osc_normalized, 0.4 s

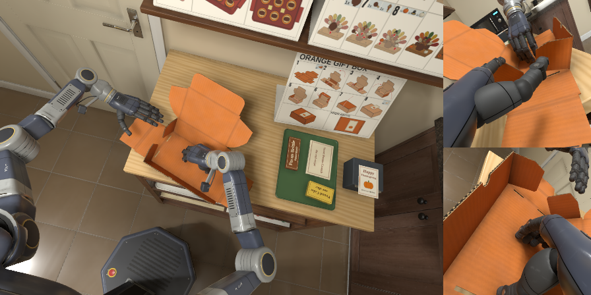R 515 -10 926, 1 1 -100, 5 100 1, 79, tips 15 -1 124, 21 93 126, 4 93 125, -12 95 122, -28 95 107. L 545 259 948, -7 -42 -90, -19 89 -40, 65, tips 88 -69 80, 27 -143 97, 4 -153 102, -17 -144 98, -39 -118 91. Base. Camera 269 -149 1876, 35 9 -93, 47 -88 9

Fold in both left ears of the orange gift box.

[0.000, 0.000, 0.000, 0.000, 0.000, 0.000, -0.63, 0.000, 0.000, 0.000, 0.000, 0.000, 0.000, 0.000, 0.000, 0.000, 0.000, 0.000, 0.000, 0.000, 0.000, 0.000, -0.010, -0.141, 0.016, -0.018, 0.022, 0.013, -1.00, 0.035, 0.165, 0.032, 0.000, 0.000, 0.000, 0.000, 0.000, 0.000, 0.000, 0.000, 0.000, 0.000, 0.000, 0.000, 0.000, 0.000, 0.000]
